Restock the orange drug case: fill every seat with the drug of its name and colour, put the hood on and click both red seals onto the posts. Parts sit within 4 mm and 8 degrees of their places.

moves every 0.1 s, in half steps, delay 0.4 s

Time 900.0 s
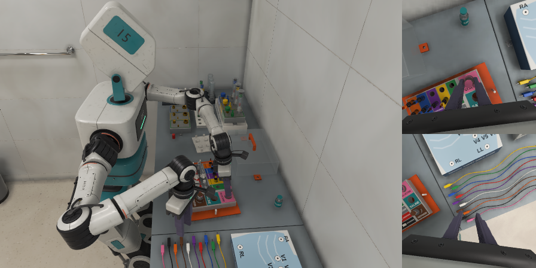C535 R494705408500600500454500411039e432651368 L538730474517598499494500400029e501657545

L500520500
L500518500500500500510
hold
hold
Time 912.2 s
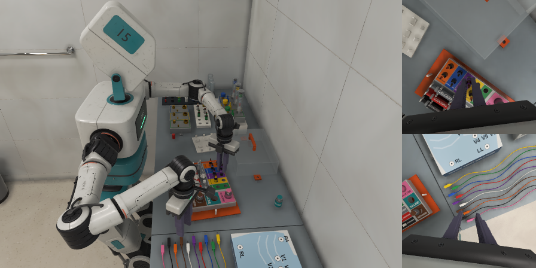C535 R494705408500600500454500411039e432650368 L533730508500600500584500445015e503662577

L500508500
L500516500
L500520500
L500518500500500500509
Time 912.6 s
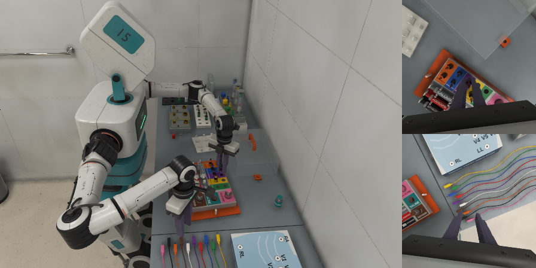C535 R494705408500600500454500411039e432650368 L533731508500600500584500445015e503662577

L500512500
hold
hold
hold
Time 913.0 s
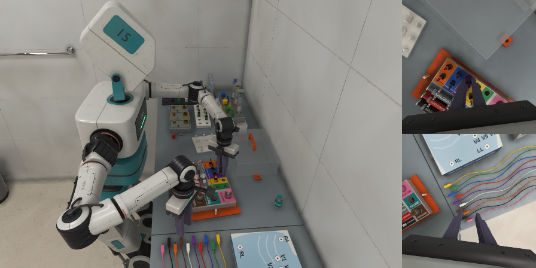C535 R494705408500600500454500411039e432650368 L533735508500600500584500445015e503664576

hold
hold
hold
hold
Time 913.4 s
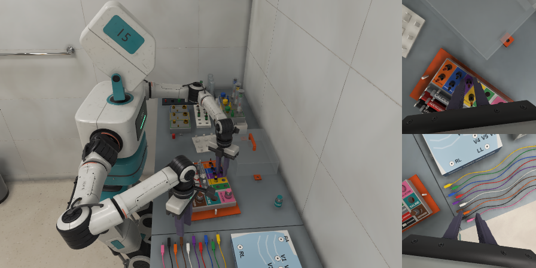C535 R494705408500600500454500411039e432650368 L533735508500600500584500445024e502664576

L500472500
L499442504500500500505
L497424522
L494426544500502500500
L491454574
L489486598500502502500
